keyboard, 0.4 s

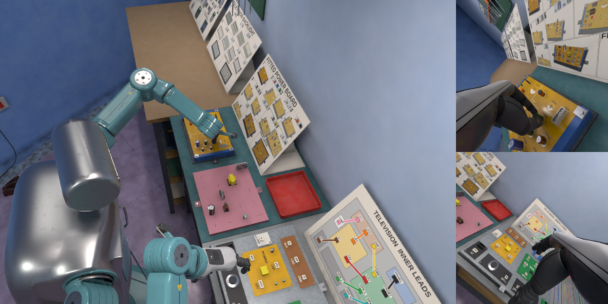R 4 796 296, 0 100 0, 96 0 28, 96, tips 15 -12 123, 21 106 124, 4 106 125. L -26 1010 922, 0 100 5, 7 5 -100, 1, tips 15 -35 124, 16 -58 125, 7 -45 63. Base. Camera 1916, 3 76 65, 100 -3 0

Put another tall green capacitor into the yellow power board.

L> z2 thumb -1 13 4 index -2 -13 4
